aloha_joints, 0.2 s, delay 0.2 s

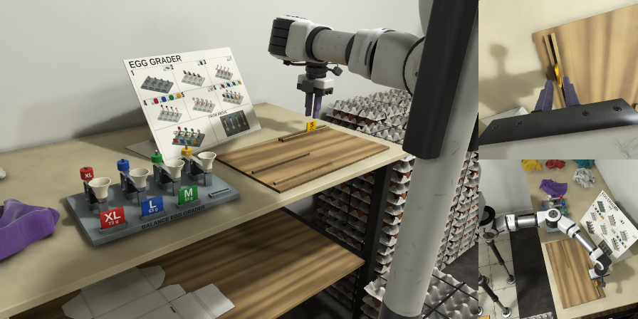R joints -15 92 99 66 85 82 24, 854 -195 75, 2 0 -100, -97 -26 -2, 21. Torso joints 650. Base. Camera -153 518 423, 84 -38 -39, -41 -91 1
[-0.260, 1.614, 1.730, 1.155, 1.480, 1.434, 0.422, 0.19, 0.650, 0.000, 0.000, 0.000]

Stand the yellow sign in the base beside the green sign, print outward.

[-0.254, 1.578, 1.753, 1.144, 1.502, 1.400, 0.424, 0.19, 0.650, 0.000, 0.000, 0.000]
